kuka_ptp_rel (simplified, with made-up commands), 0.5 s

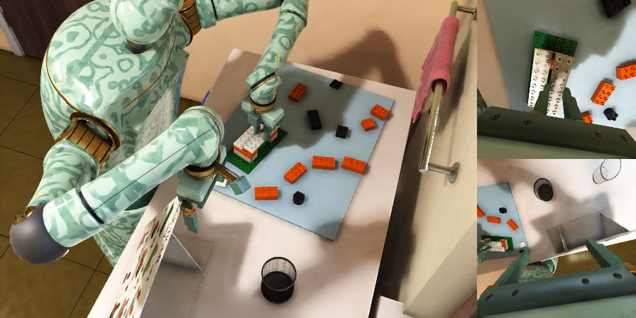R joints 159 55 -108 111 -101 129 -171, 442 -266 1051, 0 0 -100, 0 -100 0, 110. L joints 116 39 -109 132 111 -90 12, 407 138 770, 0 0 -100, 96 -30 0, 25. Torso joints 154. Base. Camera 701 -678 1868, -24 53 -82, 92 38 -2

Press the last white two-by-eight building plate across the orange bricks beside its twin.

L: PTP_REL {A1 -0.65, A2 -0.36, A3 -0.47, A4 0.54, A5 -1.39, A6 0.15, A7 0.92}
L: GRIP(0.0)
